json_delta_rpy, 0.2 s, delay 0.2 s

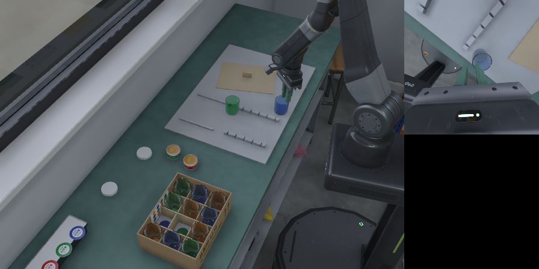R 354 -214 932, 0 1 -100, 58 -81 -1, 18. Base. Camera 292 1100 2066, 20 -66 -72, -96 -28 -1

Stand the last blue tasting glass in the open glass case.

{"arm": {"position": {"x": 0.5, "y": 0.5, "z": -0.7}, "rotation": {"roll": -0.3, "pitch": -0.4, "yaw": 0.1}}}
